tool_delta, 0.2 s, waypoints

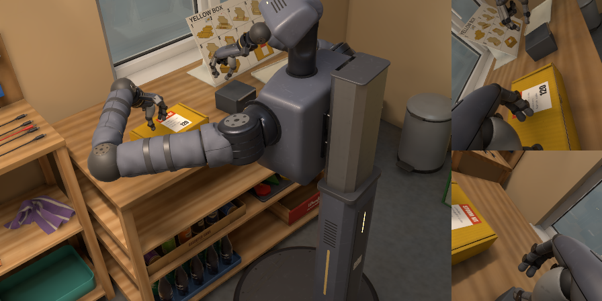R -72 892 1585, -20 98 6, -93 -21 31, 22, tips 15 28 124, 24 65 125, 7 65 125, -10 40 66, -21 39 59. L -286 920 1349, 2 100 7, -42 7 -90, 41, tips 15 -19 125, 23 -75 126, 6 -75 126, -10 -40 66, -21 -39 60. Base. Camera 1064, -4 62 79, 100 6 0

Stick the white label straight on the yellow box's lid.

R500500500500500500500t500499500i500500500m500500500r500500500l500500500 L487544487504500492501t499500499i500500500m500500500r500500500l500500500 B500500500
